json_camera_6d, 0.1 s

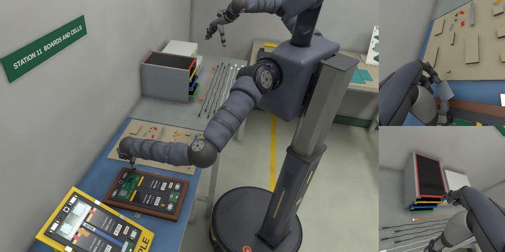R 132 -429 1437, -5 79 61, -67 -47 57, 96, tips 15 -12 123, 21 106 124, 4 106 125, -13 107 122, -28 104 102. L -253 165 1264, -4 79 61, 33 59 -74, 23, tips 16 -20 107, 17 -72 108, 6 -44 63, -10 -42 56, -22 -42 51. Base. Camera 957, 5 -79 -61
{"right": {"position": [0.132, -0.429, 1.437], "rotation": [-0.739, 0.383, -0.554, -0.672, -0.475, 0.569], "gripper": 0.096, "thumb": [0.015, -0.012, 0.123], "index": [0.021, 0.106, 0.124], "middle": [0.004, 0.106, 0.125], "ring": [-0.013, 0.107, 0.122], "little": [-0.028, 0.104, 0.102]}, "left": {"position": [-0.253, 0.165, 1.264], "rotation": [0.944, -0.171, 0.281, 0.327, 0.588, -0.740], "gripper": 0.023, "thumb": [0.016, -0.020, 0.107], "index": [0.017, -0.072, 0.108], "middle": [0.006, -0.044, 0.063], "ring": [-0.010, -0.042, 0.056], "little": [-0.022, -0.042, 0.051]}, "base": [0.000, 0.000, 0.000]}

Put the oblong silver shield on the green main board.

{"right": {"position": [0.131, -0.429, 1.437], "rotation": [-0.740, 0.383, -0.553, -0.672, -0.475, 0.569], "gripper": 0.096, "thumb": [0.015, -0.012, 0.123], "index": [0.021, 0.106, 0.124], "middle": [0.004, 0.106, 0.125], "ring": [-0.013, 0.107, 0.122], "little": [-0.028, 0.104, 0.102]}, "left": {"position": [-0.254, 0.184, 1.239], "rotation": [0.996, -0.018, 0.088, 0.080, 0.611, -0.788], "gripper": 0.008, "thumb": [0.017, -0.024, 0.105], "index": [0.017, -0.068, 0.107], "middle": [0.006, -0.044, 0.063], "ring": [-0.010, -0.042, 0.057], "little": [-0.022, -0.042, 0.050]}, "base": [0.000, 0.000, 0.000]}
